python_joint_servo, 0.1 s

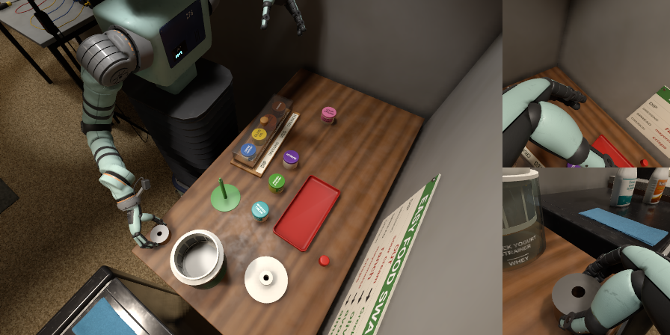R joints -28 16 31 126 38 -61 82, 287 -502 23, 60 20 -77, 31 -95 0, 46, tips 13 10 105, 17 69 105, 3 69 105. L joints 126 47 -75 118 110 -109 -143, 433 -30 452, 57 -65 -51, -57 -76 32, 81, tips 13 10 103, 18 -89 104, 3 -89 105. Torso joints 293. Camera 667 -538 778, -29 43 -86, 86 51 -4
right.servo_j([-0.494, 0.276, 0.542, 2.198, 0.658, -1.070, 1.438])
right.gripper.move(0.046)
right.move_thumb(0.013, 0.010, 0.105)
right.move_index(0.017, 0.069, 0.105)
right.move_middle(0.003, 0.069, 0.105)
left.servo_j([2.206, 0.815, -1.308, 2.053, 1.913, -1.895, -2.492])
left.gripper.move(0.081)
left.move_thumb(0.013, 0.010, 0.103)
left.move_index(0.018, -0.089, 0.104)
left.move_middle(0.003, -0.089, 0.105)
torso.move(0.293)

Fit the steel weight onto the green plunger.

right.servo_j([-0.499, 0.307, 0.553, 2.224, 0.701, -1.101, 1.449])
right.gripper.move(0.031)
right.move_thumb(0.015, 0.039, 0.098)
right.move_index(0.017, 0.050, 0.102)
right.move_middle(0.003, 0.057, 0.103)
left.servo_j([2.206, 0.817, -1.308, 2.054, 1.913, -1.895, -2.492])
